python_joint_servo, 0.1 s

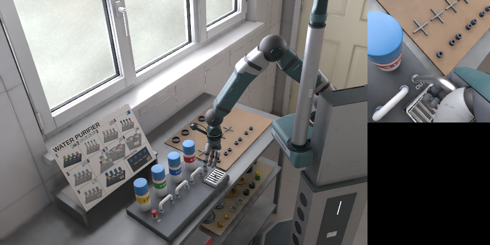R joints -82 39 109 32 127, 113 490 123, -42 43 -80, 56 -57 -60, 40, tips 15 19 124, 22 74 125, 5 75 125. Torso joints 695. Base. Camera -1021 770 1166, 81 -13 -57, -20 -98 -6
arm.servo_j([-1.427, 0.678, 1.910, 0.555, 2.219])
arm.gripper.move(0.040)
arm.move_thumb(0.015, 0.019, 0.124)
arm.move_index(0.022, 0.074, 0.125)
arm.move_middle(0.005, 0.075, 0.125)
torso.move(0.695)
base.move(0.000, 0.000, 0.000)

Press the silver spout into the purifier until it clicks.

arm.servo_j([-1.431, 0.699, 1.902, 0.542, 2.224])
arm.gripper.move(0.041)
